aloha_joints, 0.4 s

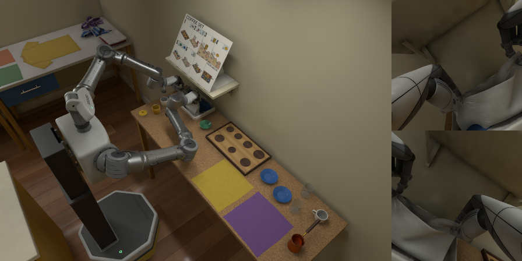R joints 68 22 -68 88 5 -75 86, 781 62 113, 49 7 -87, 87 -1 49, 0, tips 17 41 134, 18 56 134, 7 49 68, -11 47 60. L joints 98 62 -107 97 -157 37 -76, 784 237 111, 48 -9 -87, -87 3 -48, 0, tips 17 -41 133, 19 -57 134, 7 -49 67, -11 -46 60. Torso joints 651. Base. Camera -70 -1057 1360, 40 54 -74, 79 -61 -1
[1.719, 1.085, -1.874, 1.693, -2.732, 0.651, -1.320, 0.00, 0.017, -0.041, 0.133, 0.019, -0.057, 0.134, 0.007, -0.049, 0.067, -0.011, -0.046, 0.060, 1.185, 0.379, -1.191, 1.544, 0.087, -1.311, 1.508, 0.00, 0.017, 0.041, 0.134, 0.018, 0.056, 0.134, 0.007, 0.049, 0.068, -0.011, 0.047, 0.060, 0.651, 0.000, 0.000, 0.000]

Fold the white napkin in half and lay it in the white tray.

[1.687, 1.019, -1.886, 1.581, -2.744, 0.602, -1.306, 0.00, 0.018, -0.052, 0.129, 0.020, -0.047, 0.130, 0.007, -0.049, 0.067, -0.011, -0.046, 0.060, 1.182, 0.353, -1.200, 1.430, 0.089, -1.217, 1.504, 0.00, 0.018, 0.055, 0.129, 0.020, 0.044, 0.130, 0.007, 0.048, 0.068, -0.011, 0.047, 0.060, 0.652, 0.000, 0.000, 0.000]
